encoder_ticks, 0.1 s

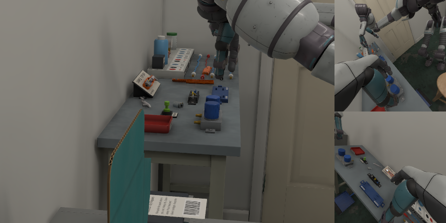R joints 112 69 -45 134 -105 99 -123, 594 -278 201, 0 0 -100, 100 0 0, 119, tips 21 -14 152, 30 130 154, 6 130 155. L joints 115 34 -53 81 112 -105 -63, 759 136 165, 1 0 -100, 46 89 0, 68, tips 22 -14 153, 34 -103 154, 9 -102 154. Torso joints 284. Base. Camera 1140 1418 418, -18 -95 -27, -98 18 3
3321,2828,1537,3568,855,3169,647,119,21,-14,152,30,130,154,6,130,155,3358,2436,1446,2972,3322,852,1332,68,22,-14,153,34,-103,154,9,-102,154,284,0,0,2048

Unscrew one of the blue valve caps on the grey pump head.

3321,2828,1538,3568,857,3169,647,119,21,-14,152,30,130,154,6,130,155,3454,2382,1276,2887,3427,774,1065,62,22,-18,153,34,-98,154,9,-97,154,283,0,0,2048
